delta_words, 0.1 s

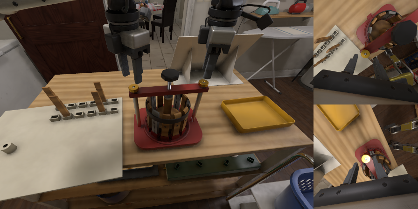R 151 200 355, 0 100 0, -21 0 -98, 44. L -71 200 326, 0 100 0, 73 0 -69, 46. Base. Head 5 44. Camera 462, 0 70 72, 100 0 0

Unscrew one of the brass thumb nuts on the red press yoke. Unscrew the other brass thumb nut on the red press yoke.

R down 15 L left 1 down 14 away 1 tipaway 0 E501500
